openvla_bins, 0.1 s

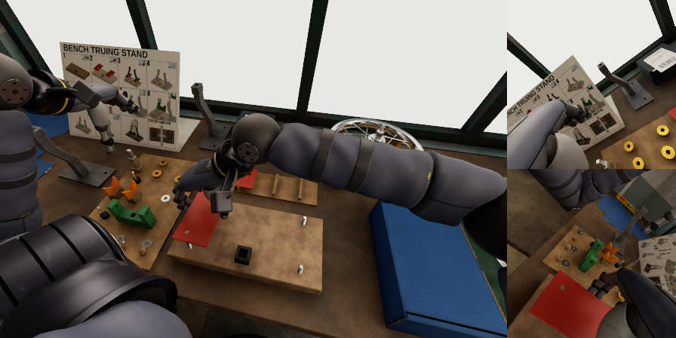R -102 84 469, -1 70 71, -97 -19 17, 68, tips 15 6 124, 23 89 125, 6 88 125, -10 42 56, -22 42 51. L -292 -92 500, 3 54 84, -15 84 -53, 96, tips 15 12 123, 21 -106 124, 4 -106 125, -13 -107 122, -28 -104 102. Base. Head 34 45. Camera 493, 0 -70 -71

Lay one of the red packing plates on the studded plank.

128 130 129 128 127 128 141 128 128 128 128 128 128 128 128 128 128 128 128 128 128 128 128 128 128 128 128 128 255 128 128 128 128 128 128 128 128 128 128 128 128 128 128 128 128 128 128 128 128
